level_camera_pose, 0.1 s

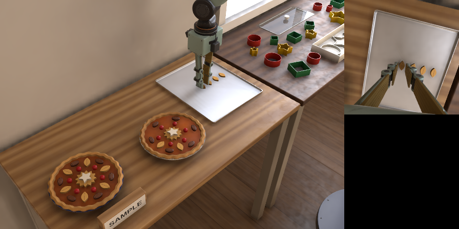R 124 958 1271, 0 100 0, 69 0 72, 27. Camera 998, 0 67 74, 100 1 0
R531739568500600500569500572027

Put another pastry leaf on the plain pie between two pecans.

R531742568500600500569500572027
